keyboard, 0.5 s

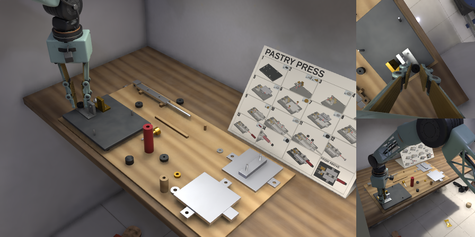R -332 772 1136, 0 100 0, -100 0 -1, 27. Base. Camera 844, 0 60 80, 100 0 0

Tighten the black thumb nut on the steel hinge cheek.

> q26 z15
